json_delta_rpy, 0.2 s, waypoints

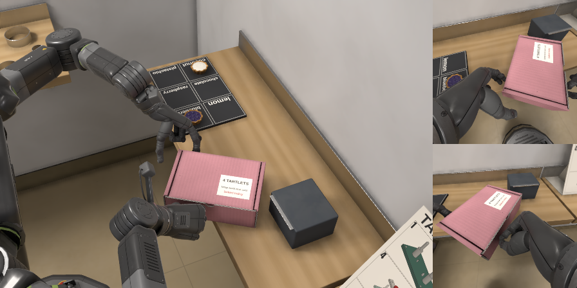R 449 -111 42, 17 57 -80, 92 -38 -7, 0, tips 14 37 123, 18 47 124, 6 44 68, -10 41 61, -21 40 55. L 484 51 57, -20 -50 -84, -97 -1 24, 76, tips 15 -1 125, 24 -92 126, 6 -92 125, -10 -40 66, -22 -40 60. Base. Camera 252 -736 985, 27 62 -74, 92 -39 1

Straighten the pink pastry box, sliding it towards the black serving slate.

{"right": {"position": {"x": 10.2, "y": 50.0, "z": 0.0}, "rotation": {"roll": 1.9, "pitch": -0.8, "yaw": -7.8}, "thumb": {"thumb_x": 0.2, "thumb_y": 3.4, "thumb_z": -1.0}, "index": {"index_x": 0.5, "index_y": 2.7, "index_z": 0.0}, "middle": {"middle_x": -0.1, "middle_y": -0.1, "middle_z": 0.6}, "ring": {"ring_x": -0.1, "ring_y": 0.1, "ring_z": 0.0}, "little": {"little_x": 0.5, "little_y": -0.2, "little_z": -0.6}}, "left": {"position": {"x": 33.9, "y": 29.1, "z": 0.0}, "rotation": {"roll": 0.5, "pitch": -0.7, "yaw": -3.8}, "grip": 0.77, "thumb": {"thumb_x": 0.1, "thumb_y": -0.1, "thumb_z": 0.0}, "index": {"index_x": 1.6, "index_y": 5.5, "index_z": 0.6}, "middle": {"middle_x": 0.0, "middle_y": -0.2, "middle_z": 0.0}, "ring": {"ring_x": 0.0, "ring_y": 0.7, "ring_z": -0.6}, "little": {"little_x": 0.3, "little_y": 0.2, "little_z": -0.8}}, "base": {"forward": -0.4, "left": 0.1, "turn_left": 0.0}}
